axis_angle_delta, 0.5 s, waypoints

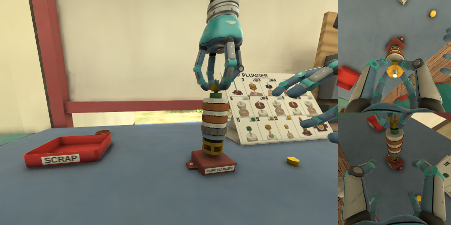R 400 -187 150, 27 72 -64, 51 -67 -54, 96, tips 0 -55 123, 55 0 123, 0 55 123, -55 0 123. L 453 -56 194, 1 1 -100, 19 -98 0, 27, tips 0 18 122, 17 0 122, 0 -23 123, -25 0 122. Base. Head 8 10. Camera 172 13 178, 98 14 -17, 14 -99 0

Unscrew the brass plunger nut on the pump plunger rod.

right position: -0.2 0.0 0.1; rotation: -0.25 -0.97 -0.03 0.1; gripper: 9.6; thumb: 0.0 0.0 0.0; index: 0.1 0.0 0.0; middle: 0.0 0.0 0.0; ring: 0.0 0.0 0.0
left position: -0.6 0.0 0.1; rotation: -0.01 0.00 1.00 64.2; gripper: 1.3; thumb: 0.0 -1.7 -1.0; index: -2.8 -0.2 -1.9; middle: 0.0 3.2 -2.0; ring: 3.0 -0.2 -1.7
base: 0.0 0.0 0.0
